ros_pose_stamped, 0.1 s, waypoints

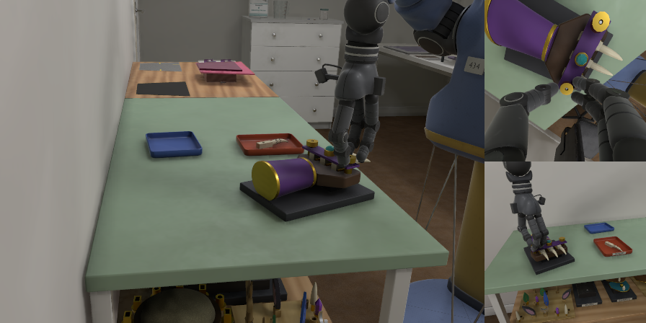R 721 94 922, 0 -1 -100, -93 -36 0, 24, tips 0 -24 177, 15 23 178, -15 22 178. Camera 1366 749 1225, -49 -80 -34, -86 51 3
pose: {position: {x: 0.7208, y: 0.0943, z: 0.9223}, orientation: {x: 0.825, y: -0.565, z: 0.001, w: 0.003}}
gripper: {position: 0.0237}
thumb: {thumb_x: 0.0000, thumb_y: -0.0238, thumb_z: 0.1767}
index: {index_x: 0.0152, index_y: 0.0225, index_z: 0.1779}
middle: {middle_x: -0.0152, middle_y: 0.0224, middle_z: 0.1779}

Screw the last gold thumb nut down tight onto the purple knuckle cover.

pose: {position: {x: 0.7212, y: 0.0942, z: 0.9230}, orientation: {x: 0.929, y: -0.369, z: 0.001, w: 0.003}}
gripper: {position: 0.0230}
thumb: {thumb_x: 0.0000, thumb_y: -0.0231, thumb_z: 0.1766}
index: {index_x: 0.0152, index_y: 0.0227, index_z: 0.1778}
middle: {middle_x: -0.0152, middle_y: 0.0211, middle_z: 0.1778}
